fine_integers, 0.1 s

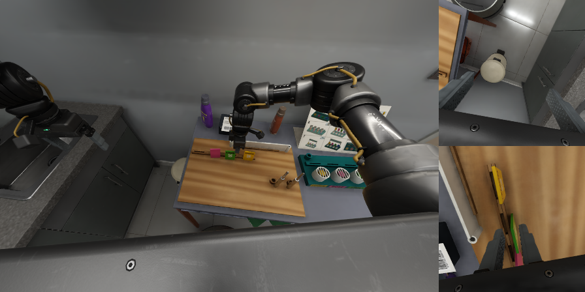R 514 -122 125, 0 -1 -100, -99 16 0, 23. L 415 395 337, 0 0 -100, 4 100 0, 110. Base. Camera 123 -5 713, 57 -4 -82, -8 -100 0
51359,-12188,12471,20298,-23887,44,2304,41479,39499,33720,-688,-31404,-44,11000,0,0,0

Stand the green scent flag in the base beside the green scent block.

51824,-9458,11711,20301,-23998,53,2304,41461,39490,33727,-689,-31405,-38,11000,-1,1,-1
